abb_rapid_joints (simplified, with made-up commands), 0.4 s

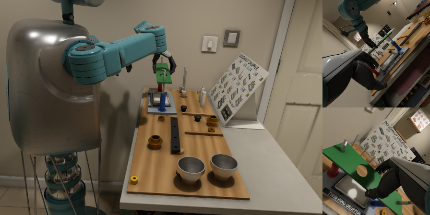R joints 107 -18 -94 59 65 -98 102, 532 106 181, -1 -2 -100, 89 -46 0, 62, tips 15 9 124, 21 85 125, 4 86 125. L joints 4 29 32 134 81 -86 -28, 389 282 142, 30 -30 -91, -64 64 -43, 54, tips 15 -12 125, 21 -81 126, 4 -82 125. Torso joints 299. Base. Camera -124 -943 532, 49 77 -41, 86 -51 7
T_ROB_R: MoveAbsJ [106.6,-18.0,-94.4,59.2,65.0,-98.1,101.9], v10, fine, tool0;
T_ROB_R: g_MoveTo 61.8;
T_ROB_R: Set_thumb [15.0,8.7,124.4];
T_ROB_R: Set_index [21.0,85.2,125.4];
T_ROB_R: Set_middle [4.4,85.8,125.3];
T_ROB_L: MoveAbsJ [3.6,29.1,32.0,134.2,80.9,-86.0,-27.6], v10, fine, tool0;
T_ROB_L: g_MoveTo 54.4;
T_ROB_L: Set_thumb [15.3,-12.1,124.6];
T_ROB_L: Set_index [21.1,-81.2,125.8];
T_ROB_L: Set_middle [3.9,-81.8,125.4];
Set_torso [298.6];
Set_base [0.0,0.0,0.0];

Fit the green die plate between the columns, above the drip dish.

T_ROB_R: MoveAbsJ [99.4,-17.9,-95.7,60.1,58.9,-96.3,104.3], v150, fine, tool0;
T_ROB_R: g_MoveTo 46.9;
T_ROB_R: Set_thumb [17.4,43.6,117.5];
T_ROB_R: Set_index [21.0,63.7,122.6];
T_ROB_R: Set_middle [3.9,73.1,123.3];
T_ROB_L: Set_thumb [15.6,-12.1,124.6];
T_ROB_L: Set_index [21.1,-81.4,125.8];
T_ROB_L: Set_middle [3.9,-81.8,125.3];
Set_base [-0.1,-0.1,0.0];
